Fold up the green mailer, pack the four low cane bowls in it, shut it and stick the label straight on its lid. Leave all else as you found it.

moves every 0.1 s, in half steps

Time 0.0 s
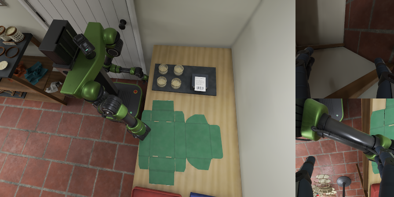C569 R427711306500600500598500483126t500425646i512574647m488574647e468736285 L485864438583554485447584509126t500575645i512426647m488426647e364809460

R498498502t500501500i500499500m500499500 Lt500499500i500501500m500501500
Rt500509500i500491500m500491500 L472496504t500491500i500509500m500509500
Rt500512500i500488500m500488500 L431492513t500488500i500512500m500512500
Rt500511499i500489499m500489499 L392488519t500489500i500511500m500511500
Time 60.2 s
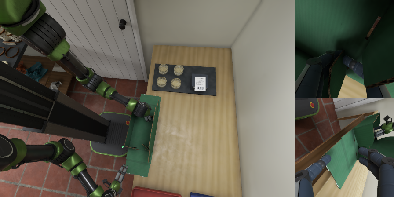C569 R439758222535553577521415549057t500464645i512538647m488538646e370689253 L480764312519594471493530595000t500503642i512489646m488491646e398689352

R485568405510504496500
R489596419
R493618442
R497628466
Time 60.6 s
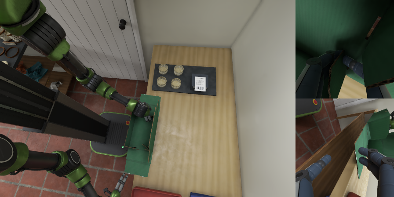C569 R437773209537549579520413545059t500461645i512538647m488538646e380689239 L481764312519594472493530595000t500503642i512489646m488491646e398689352

R504614497
R510590527
R521554555
R527526571
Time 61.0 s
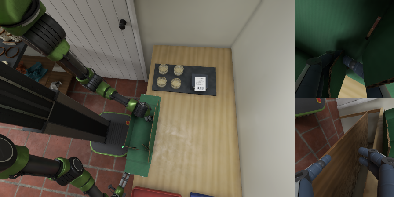C569 R439787213536550579521413545059t500461645i512538647m488538646e387687230 L481764312519594472493530595000t500503642i512489646m488491646e398689352

R523508557
R513502532
hold
hold
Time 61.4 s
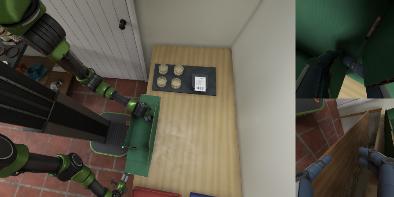C569 R442788219536551578521414546059t500461645i512538647m488538646e385688234 L481764312519594472493530595000t500503642i512489646m488491646e398689352

hold
R502470498
R499440496
R499414494
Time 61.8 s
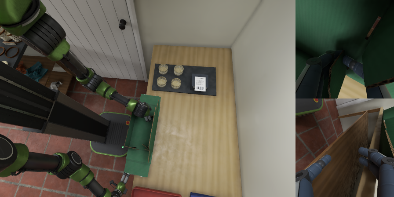C569 R442782218536551578521414546059t500461645i512538647m488538646e383689237 L481764312519594472493530595000t500503642i512489646m488491646e398689352

R500408498
R503408508502498500500
R505410517
R509412529500494500500
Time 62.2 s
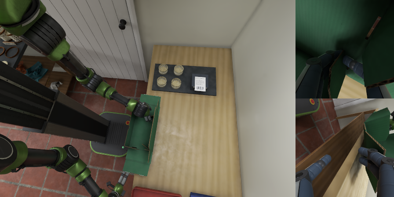C569 R442769219536551578521414546059t500461645i512537647m488538646e377689245 L481764312519594472493530595000t500503642i512489646m488491646e398689352

R514414536498492500500
R519418544496488503500
R524424549496486503500
R531430554498484502500i500502500
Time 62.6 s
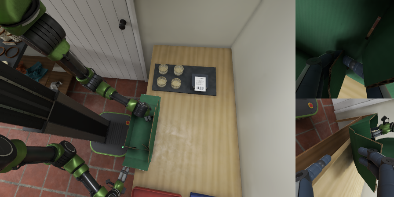C569 R445753226530553579519415550059t500461645i512537647m488538646e373689250 L481764312519594472493530595000t500503642i512489646m488491646e398689352

R536438561500482500500
R543448566502484500500
R546458572502484500500i500503500
R546468576502486500500
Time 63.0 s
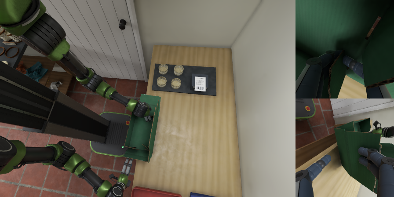C569 R451745237522553582514415552059t500461645i512537646m488538646e371689249 L481764312519594472493530595000t500503642i512489646m488491646e398689352

R545478580500486500500
R541488583498488500500
R539496583496490501500
R532504574488494500500
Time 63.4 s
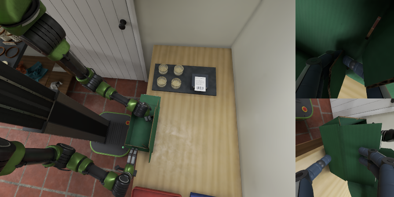C569 R458743251516555582510416554059t500461645i512537646m488538646e372689247 L481764312519594472493530595000t500503642i512489646m488491646e398689352

R524508563477498497500
R516512548465502495500i500503501
R510512535459502494500 L494522499
R506514523455504495500 L494518499
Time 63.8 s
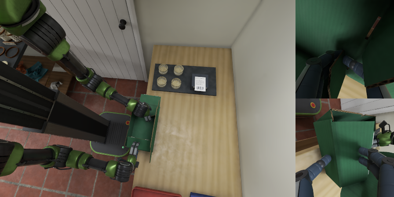C569 R461745258517569570509428569059t500461645i512538646m488537646e369689247 L480764312520594472493530595000t500503642i512489646m488491646e398689352

R505514517453504495500 L494510499
R502514514453506495500 L496504499
R502514510453506495500 L496498499
R502516510459506494500
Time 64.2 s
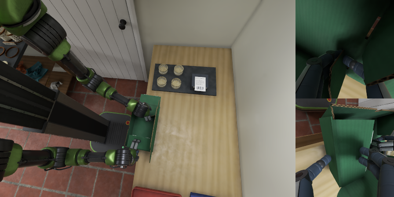C569 R462747260520584550510448585060t500461645i512540647m488537646e366689246 L480764312519594472493530595000t500503642i512489647m488491647e397689352

R500520510463504496500i500499500
R498524510469504495500
R498524510471504496500i500498500 L496500499
R497518507479504497500i500498500
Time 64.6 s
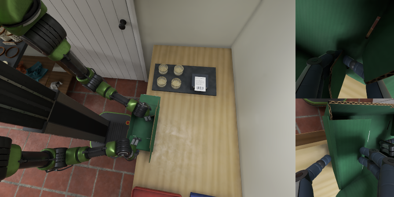C569 R462750261523591535510462592060t500461645i512540647m488537646e366689244 L480764312519594472493529595000t500503642i512489647m488491647e397689352

Ri500497500
hold
hold
Ri500497501
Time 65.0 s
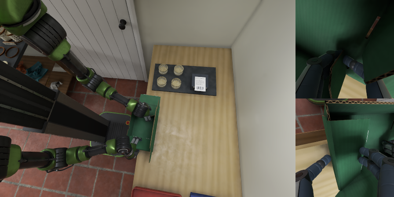C569 R462751262524592531511466593060t500461645i512539646m488537646e366689243 L480764312519594472493529595000t500503642i512489647m488491647e397689352

Ri500496501
L498500500t500489494i500513495m500511495
L498496500t500499500i500501500m500501500
Ri500496500 L498494502t500502500i500499500m500499500
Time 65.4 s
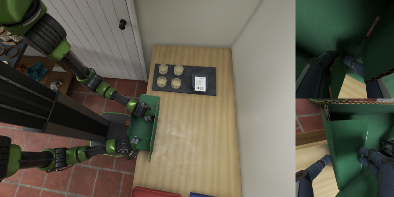C569 R462751262524592531511466593059t500461645i512539647m488537646e366689243 L480764312519594472493529595000t500505643i512488648m488490647e397689352

L498492502t500503500i500498500m500498500
L498492502t500503500i500497499m500497499
L498490502t500509501i500493499m500492499
Ri500495499 L501488506t500520502i500485499m500484499
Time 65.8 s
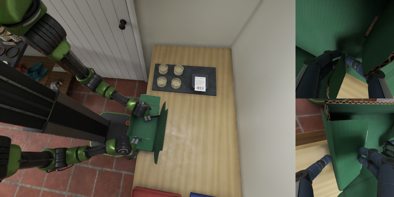C569 R462751262524592531511466593059t500461645i512539647m488537646e366689243 L480762312519594472493529595010t500511643i512483647m488485646e397689352

L502482512t500522502i500484500m500483500
L502478516
L505474517t500508501
L503462518493502497500i500498500
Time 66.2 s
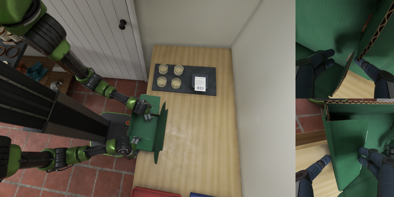C569 R462751262524592531511466593059t500461645i512538646m488537646e366689243 L481759315519594472493529595043t500530645i512470647m488470647e396689353

L501444516481506495500
Ri500495500 L499426516468510491500
L498416514462512490500
L498424510457502497500
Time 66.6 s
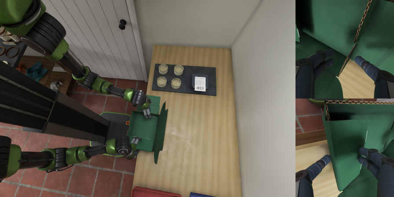C569 R462751262524592531511466593059t500461645i512538646m488537646e366689243 L481747317521587456499545589044t500531646i512470647m488470647e390689356

L496448503454486513500
L495470497452470530500
L495484493450464540500
L494488491450460542500
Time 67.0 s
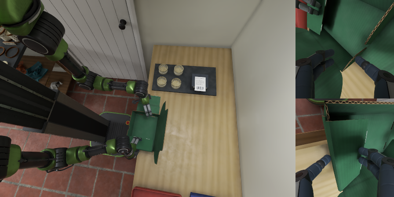C569 R462751262524592531511466593059t500461645i512538646m488537646e366689243 L480741316516575436478566572044t500531646i512470647m488470647e390689355

L494490491448460543500
L493490491450460544500
L493490491448462545500
L493488491448462545500
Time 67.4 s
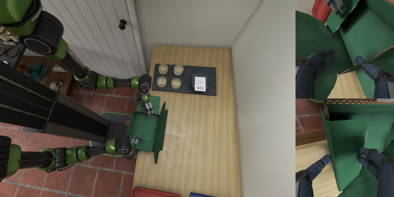C569 R462751262524592531511466593059t500461645i512537646m488537646e366689243 L479739314516558420446573542044t500531646i512470647m488470647e394689355

L490490489448460543500
L490492489450460542500
L493496491450460544500
Ri500496500 L495502493448462545500
